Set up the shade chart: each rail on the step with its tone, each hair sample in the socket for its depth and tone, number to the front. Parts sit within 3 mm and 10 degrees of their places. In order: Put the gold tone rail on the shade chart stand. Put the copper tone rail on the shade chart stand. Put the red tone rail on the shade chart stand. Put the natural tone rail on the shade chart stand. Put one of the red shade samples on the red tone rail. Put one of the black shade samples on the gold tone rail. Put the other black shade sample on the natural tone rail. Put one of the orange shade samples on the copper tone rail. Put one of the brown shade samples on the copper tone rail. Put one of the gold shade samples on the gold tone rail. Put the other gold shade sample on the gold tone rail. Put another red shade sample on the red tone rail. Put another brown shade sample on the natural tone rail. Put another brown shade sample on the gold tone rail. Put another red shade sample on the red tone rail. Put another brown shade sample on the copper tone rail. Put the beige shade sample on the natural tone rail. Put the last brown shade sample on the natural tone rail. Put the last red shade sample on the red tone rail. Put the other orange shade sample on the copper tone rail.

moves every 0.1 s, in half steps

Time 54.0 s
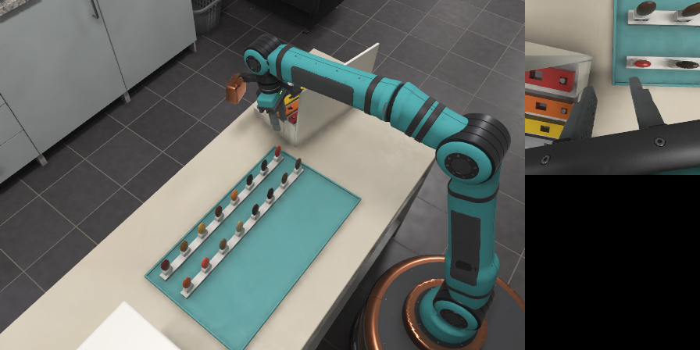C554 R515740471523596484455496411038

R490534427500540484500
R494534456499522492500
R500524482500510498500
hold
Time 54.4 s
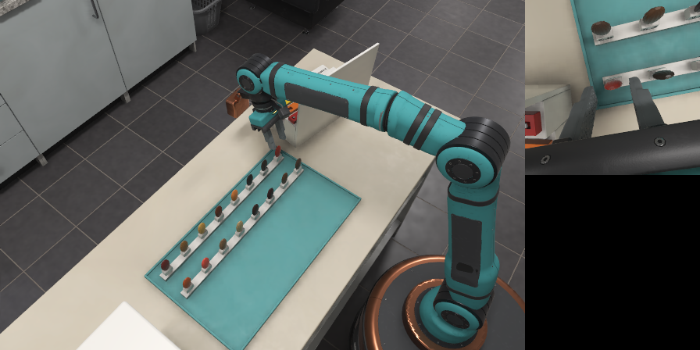C554 R513747461527594479438500421038

hold
hold
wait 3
R504498501
hold
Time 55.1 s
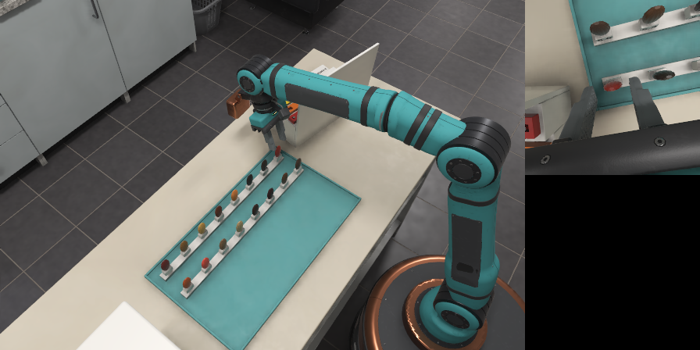C554 R513747461526594479438500421038

hold
R502496500
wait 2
R504522499
R504548501500500498500
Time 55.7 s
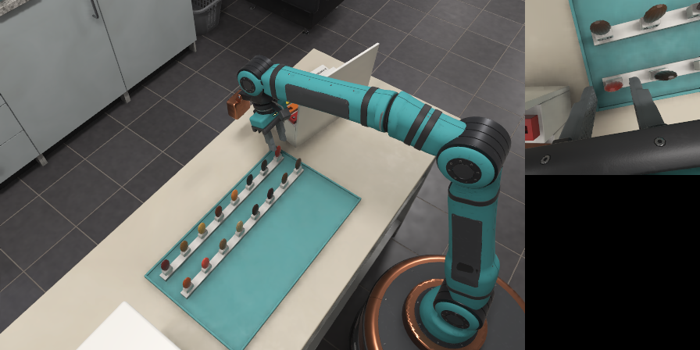C554 R513748461526594479438500421038

R504566501
R502566500
R502556500
R502540500
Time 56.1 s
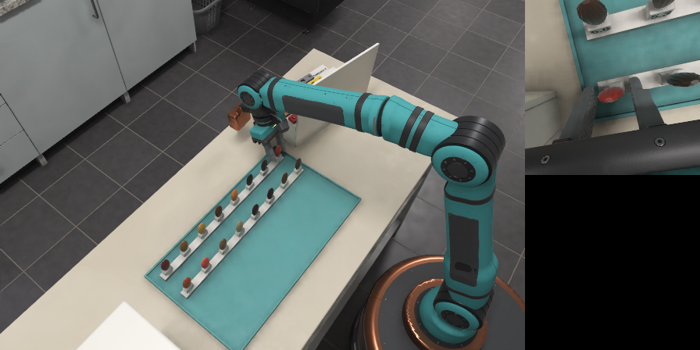C554 R514760461527594479438500421038

R502522500
hold
hold
hold
R502496500500500500481
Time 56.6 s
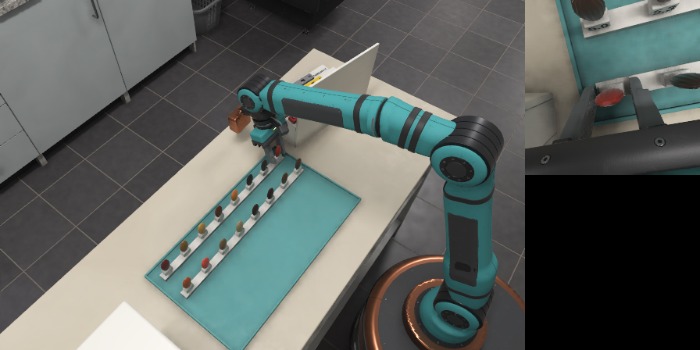C554 R514763461527594479438500421038

hold
hold
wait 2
R502498500500500502492
hold
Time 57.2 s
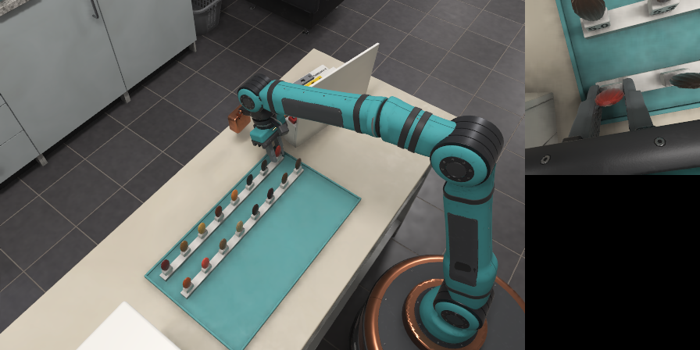C554 R514763461527594479438500421025

hold
R502486500
R502472500
R502464500
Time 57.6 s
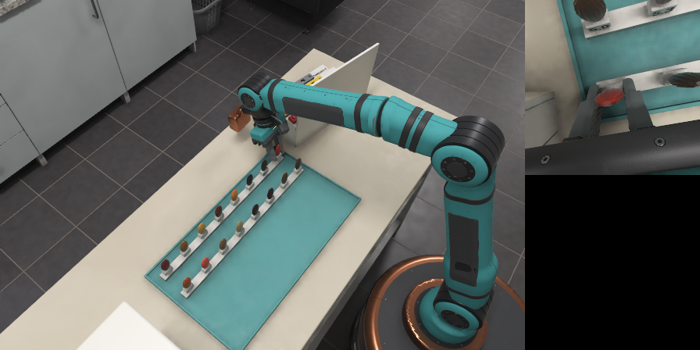C554 R514761461527594479438500421025

R502462502
R504454512
R507442523
R511428539500502500500
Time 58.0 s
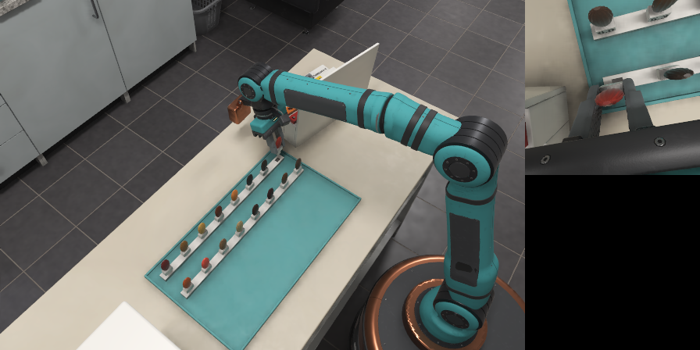C554 R514753463526594479438500421025

R515416552500504498500
R521414566500506498500
R527418577500510500500
R538432584500514500500
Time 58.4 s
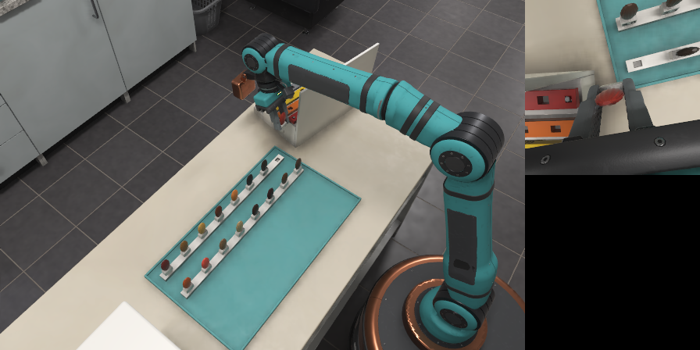C554 R517738475526594478435500424025

R550448588500518500500
R564476584500520500500
R575500578500516500500
R580516566500510500500
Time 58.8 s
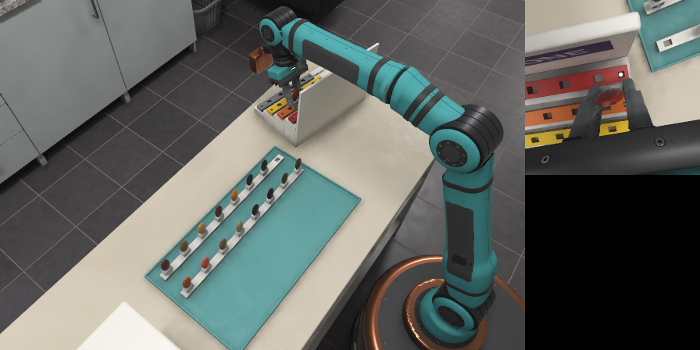C554 R528733491523594474426499432025

R576520556502506498500
R562518540
R546514528
R524506513
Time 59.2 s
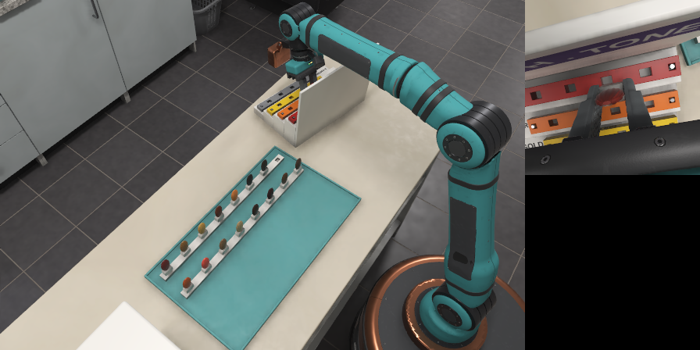C554 R539736500523594474425500434025

R511502505
hold
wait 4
R499498496
hold
